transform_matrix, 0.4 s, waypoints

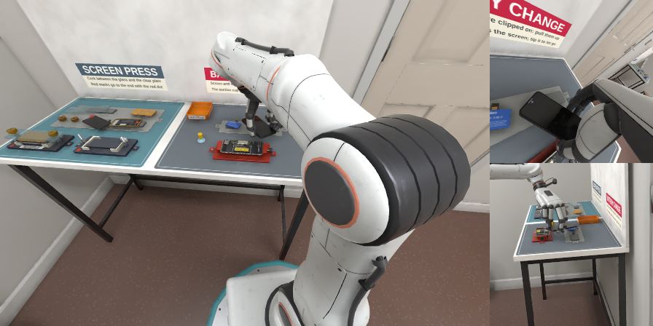R 580 7 61, -3 0 -100, 36 -93 -1, 65, tips 22 21 177, 34 108 178, 9 108 178, -14 61 80, -31 60 72. Camera 22 147 457, 70 -9 -71, -12 -99 0
matrix: 0.932 0.360 -0.029 0.580 0.361 -0.933 0.004 0.007 -0.026 -0.015 -1.000 0.061; gripper: 0.065; thumb: 0.022 0.021 0.177; index: 0.034 0.108 0.178; middle: 0.009 0.108 0.178; ring: -0.014 0.061 0.080; little: -0.031 0.060 0.072

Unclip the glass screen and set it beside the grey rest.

matrix: 0.998 0.060 -0.037 0.598 0.060 -0.998 0.006 -0.009 -0.036 -0.008 -0.999 0.056; gripper: 0.051; thumb: 0.023 0.049 0.172; index: 0.033 0.094 0.176; middle: 0.008 0.095 0.175; ring: -0.014 0.061 0.079; little: -0.031 0.060 0.073
